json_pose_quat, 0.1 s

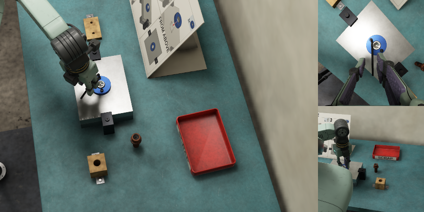R 558 -4 120, 10 10 -99, 70 -71 0, 28. Base. Camera 552 -738 1443, 13 42 -90, 98 -21 4
{"arm": {"position": [0.558, -0.004, 0.120], "rotation": [0.028, -0.923, -0.379, -0.067], "gripper": 0.028}, "base": [0.000, 0.000, 0.000]}

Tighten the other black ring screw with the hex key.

{"arm": {"position": [0.560, -0.006, 0.107], "rotation": [0.026, -0.917, -0.393, -0.064], "gripper": 0.022}}
